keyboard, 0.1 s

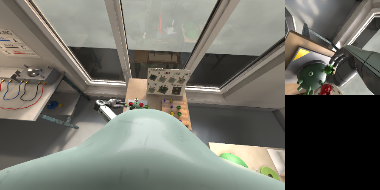R -177 866 375, 91 39 16, -41 74 53, 40, tips 20 25 148, 31 84 150, 8 83 150, -14 51 67. Base. Camera 943, 0 87 49, 100 0 0

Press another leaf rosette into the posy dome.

> a6 r9 w2 i1 j1 z16 index 0 1 0 middle 0 1 0 ring 0 1 2
